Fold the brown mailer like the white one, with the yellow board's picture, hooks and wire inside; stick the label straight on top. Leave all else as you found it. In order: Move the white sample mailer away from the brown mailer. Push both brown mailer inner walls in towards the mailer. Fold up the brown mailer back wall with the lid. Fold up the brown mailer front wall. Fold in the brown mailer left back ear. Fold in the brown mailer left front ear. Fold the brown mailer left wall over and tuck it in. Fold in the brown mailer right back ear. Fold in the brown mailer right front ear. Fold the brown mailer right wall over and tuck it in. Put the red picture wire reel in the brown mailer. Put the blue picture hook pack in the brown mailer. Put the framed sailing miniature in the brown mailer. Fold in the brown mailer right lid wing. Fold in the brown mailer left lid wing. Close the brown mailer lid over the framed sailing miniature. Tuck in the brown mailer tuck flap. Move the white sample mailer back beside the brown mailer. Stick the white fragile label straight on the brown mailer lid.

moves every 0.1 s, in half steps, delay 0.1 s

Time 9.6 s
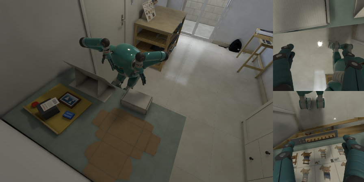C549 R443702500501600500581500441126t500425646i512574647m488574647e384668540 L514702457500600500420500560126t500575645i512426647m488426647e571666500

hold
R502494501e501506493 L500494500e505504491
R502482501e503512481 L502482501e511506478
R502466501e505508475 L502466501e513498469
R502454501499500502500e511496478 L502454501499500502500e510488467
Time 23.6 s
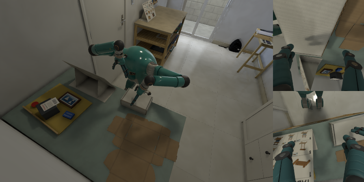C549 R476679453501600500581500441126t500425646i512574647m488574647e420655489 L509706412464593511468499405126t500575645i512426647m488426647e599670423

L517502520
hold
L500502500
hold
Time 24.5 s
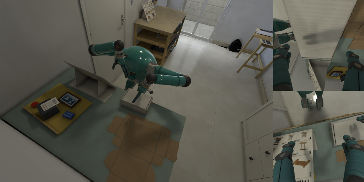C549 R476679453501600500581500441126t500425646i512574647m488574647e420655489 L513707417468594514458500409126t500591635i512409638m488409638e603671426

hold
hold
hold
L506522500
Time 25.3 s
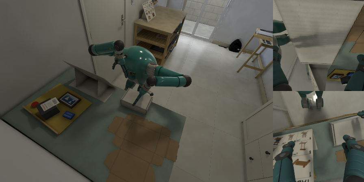C549 R476679453501600500581500441126t500425646i512574647m488574647e420655489 L515714416468594514458500409126t500602625i512399629m488399629e605672428

L504536498
L500530500
L500528500
L500518500
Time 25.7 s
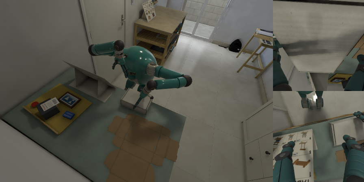C549 R476679453501600500581500441126t500425646i512574647m488574647e420655489 L516722416468594515458500409126t500602625i512399629m488399629e607673429

hold
hold
Lt500496504i500505503m500505503
Lt500495505i500506504m500506504
Lt500495504i500506503m500506503
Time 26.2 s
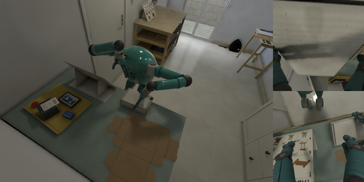C549 R476679453501600500581500441126t500425646i512574647m488574647e420655489 L516725416468594515457500409126t500602626i512400630m488400630e607673429

Lt500493506i500506503m500506503
Lt500493505i500505503m500505503
Lt500494504i500499499m500506504
Lt500494504m500505504
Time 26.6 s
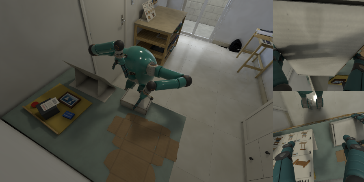C549 R476679453501600500581500441126t500425646i512574647m488574647e420655489 L517725416468594515458500409126t500594633i512407634m488408634e607673429

Lt500497503m500505504
Lt500498503i500498499m500499500
Lt500497503m500499499
Lt500498501i500503502m500504502
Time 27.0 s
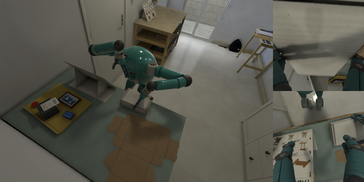C549 R476679453501600500581500441126t500425646i512574647m488574647e420655489 L516724416468594514458500409126t500589637i512406633m488410637e607673429

Lt500496502i500506504m500507504
Lt500497501
L500492500t500495502i500505503m500507504
L498480499t500495503
L500474500t500495503m500506503
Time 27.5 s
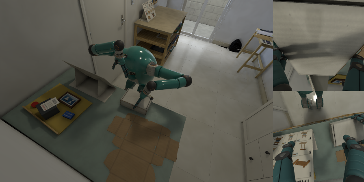C549 R476679453501600500581500441126t500425646i512574647m488574647e420655489 L517723416468594515458500409126t500587637i512410636m488413639e607673429

L500476500t500494503m500507503
L500484500t500493504m500507504
Lt500493504i500503502m500508504
hold
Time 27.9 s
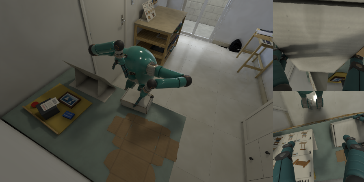C549 R476679453501600500581500441126t500425646i512574647m488574647e420655489 L516719416468594514458500409126t500586638i512411637m488414639e606673429

hold
hold
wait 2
L501500498
hold
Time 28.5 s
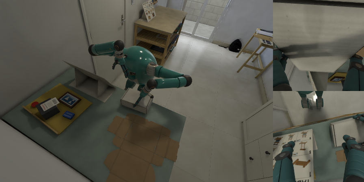C549 R476679453501600500581500441126t500425646i512574647m488574647e420655489 L516719416468594515457500409126t500586638i512411637m488414639e606673429

hold
hold
L476482479500488500500t500493504m500509505
L451466458500476500500
L435474450500464500500
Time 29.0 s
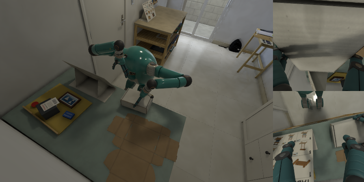C549 R476679453500600500581500441126t500425646i512574647m488574647e420655489 L513717413468594513463500407126t500586638i512411637m488414639e602671425

L429488450500456500500
L427496453500454500500e439480461
L425498455500454500500e439476467
L429498460499452502500
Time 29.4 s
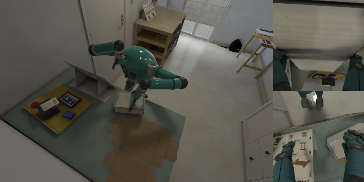C549 R476679453500600500581500441126t500425646i512574647m488574647e420655489 L500714403466594504489500401126t500586638i512411637m488414639e592669418

L434500467499452502500
L434500470500454500500
L434500470500454500500
L434500470500452500500
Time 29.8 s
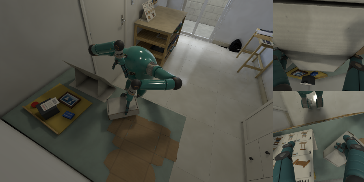C549 R476679453500600500581500441126t500425646i512574647m488574647e420655489 L485714395467594492524500403126t500586638i512411637m488414639e578665412

L432500471499452502500
L426502473499454502500i500502501m500510504
L417504474500456500500e403484491
L411506474500458500500e395486497
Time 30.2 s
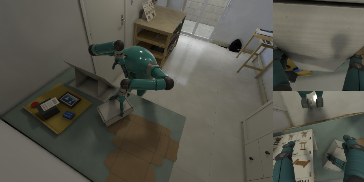C549 R476679453500600500581500441126t500425646i512574647m488574647e420655489 L470715389471594481556500417126t500586638i512411637m488414640e561662408

L410506476499458502500e392492503
L410508479499458502500e387498509
L409506483500460500500
L409514493500466500500
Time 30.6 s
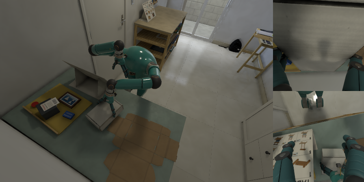C549 R476679453500600500581500441126t500425646i512574647m488574647e420655489 L451716384479594473579500439126t500586638i512411636m488414639e538660409

L416522502499474502500
L448522506499486502500
L483518501
L501516498
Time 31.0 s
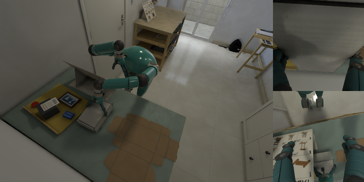C549 R476679453501600500581500441126t500425646i512574647m488574647e420655489 L434720383485594469590500456126t500586638i512411636m488414639e518663414

L503516500
L500516500
L500516500
L500510500i500501500m500511505
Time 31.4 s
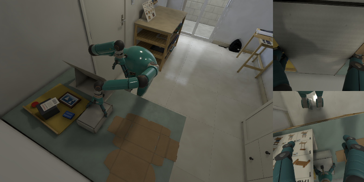C549 R476679453501600500581500441126t500425646i512574647m488574647e420655489 L434723383484594469590500455126t500586639i512411637m488414639e518665413

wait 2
Lt500496502m500506503
L499504502t500499500i500500501m500499500
Lt500501499i500498499m500498499
L499502502t500503498i500497498m500497498
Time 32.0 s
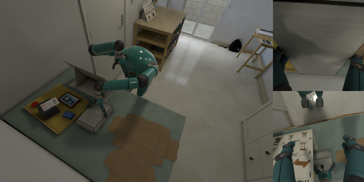C549 R476679453501600500581500441126t500425646i512574647m488574647e420655489 L434724383484594469590501456126t500587638i512410636m488412638e518665413

L500500500t500504497i500495497m500497497
L500494500t500510492i500491495m500492495
L500476500t500513489i500491494m500488492
L500456500m500489493
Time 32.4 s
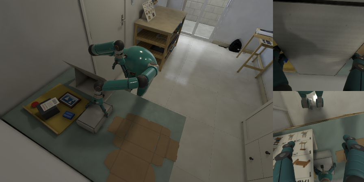C549 R476679453501600500581500441126t500425646i512574647m488574647e420655489 L434722383484594469589500455126t500597630i512401631m488404633e518664413

L502448501i500497498
L503448500m500497498
L510446495502504501500i500497498
L522448490502510504500
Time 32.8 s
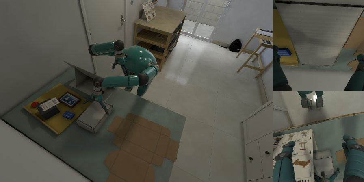C549 R476679453501600500581500441126t500425646i512574647m488574647e420655489 L435712383484594469589501455126t500602625i512399629m488398629e518661415

L538466483503520508500
L550488475505526512500
L556500471505528512500
L556502471505530512500
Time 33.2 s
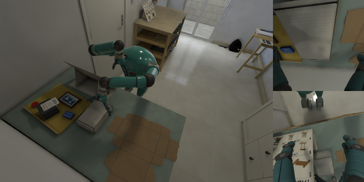C549 R476679453501600500581500441126t500425646i512574647m488574647e420655489 L444706378472593477579509440126t500602625i512398628m488398628e534661410

L555502473505530512500e578518482
L552500476507528511500e567514489
L534500485505518507500
hold
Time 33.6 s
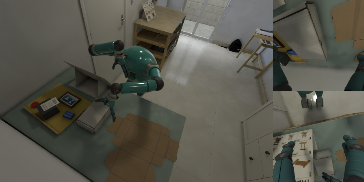C549 R476679453501600500581500441126t500425646i512574647m488574647e420655489 L454706374461591487566517427126t500602625i512398629m488398628e547664407

hold
hold
hold
Lt500496503i500504503m500504503
Lt500488511i500513510m500513510
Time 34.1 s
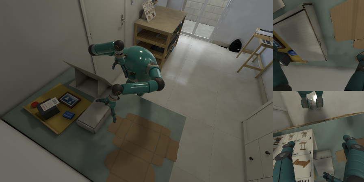C549 R476679453501600500581500441126t500425646i512574647m488574647e420655489 L454706374461591487565517426126t500602625i512398629m488398628e547664407

Lt500479517i500522515m500522515
Lt500477516i500524514m500524514
hold
Li500509505m500509505
